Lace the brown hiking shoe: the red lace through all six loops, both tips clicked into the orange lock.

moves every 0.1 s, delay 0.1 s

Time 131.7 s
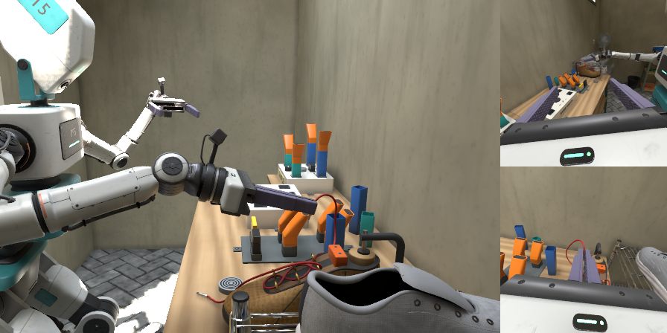C512 R536553409598518513513499401005e402552372 L439524581549515414414493449128e362573622

R518509485502505485500e506556524
R515509484502506488500e507567536
R510515485501505493500e504553533
R505517493e502529521
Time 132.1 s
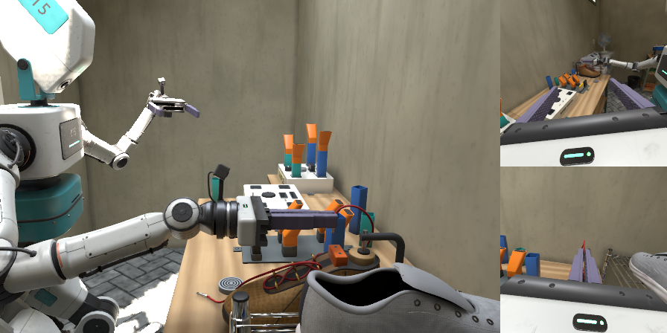C512 R543558403600501507507500400005e404575383 L439524581549515414414493449128e362573622

R502509500500501499500e501514512
R501503501e501507507
R501501501
hold
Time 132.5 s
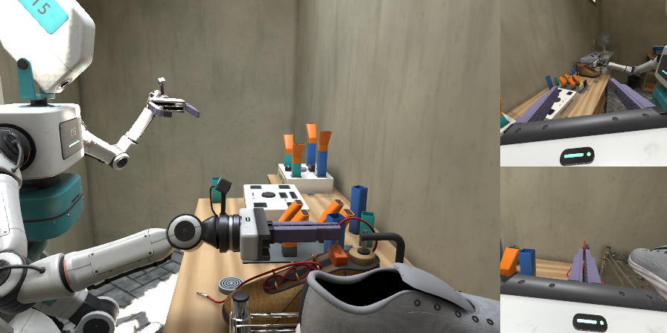C512 R544561403600500506506500400005e404579387 L439524581549515414414493449128e362573622

hold
hold
hold
R499501500500500501500
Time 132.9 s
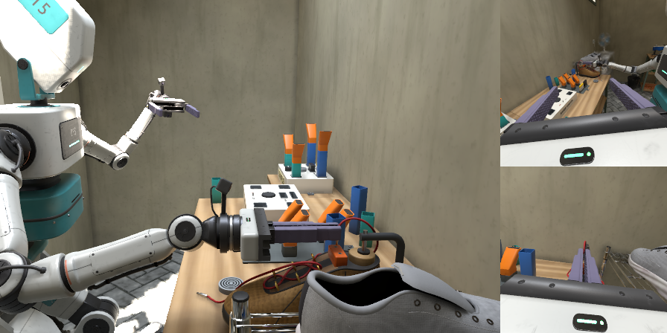C512 R544561403600500506506500400005e404579387 L439524581549515414414493449128e362573622

R499503500500500503500
R500505500e500502501
R500506500e500507505
R500508501e499508506
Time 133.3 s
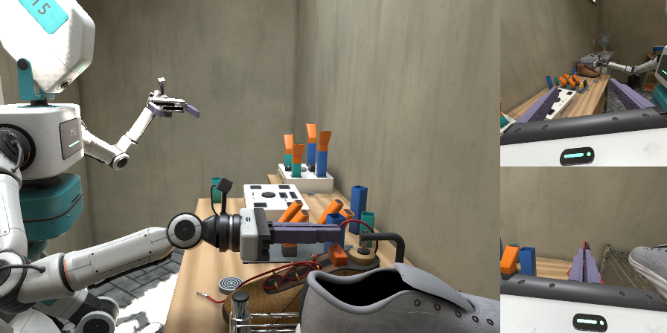C512 R543562403600502506506500400005e404579387 L439524581549515414414493449128e362573622

R500509501e499507506
R500512501e499506505
R500514501e498506504
R500516500e499506504
